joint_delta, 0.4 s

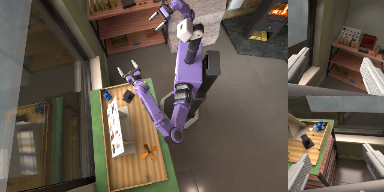R joints 148 100 99 138 91 96 -14, 324 -259 441, 73 47 -50, 57 -82 6, 94. L joints 146 80 64 132 105 23 0, 465 124 449, 62 -78 -7, -78 -62 0, 94. Torso joints 749. Base. Camera 194 677 1314, 13 -37 -92, -99 -14 -9

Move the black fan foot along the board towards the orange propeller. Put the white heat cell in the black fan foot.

R500500500501500499501500 L501500500501499500501500 B500500647
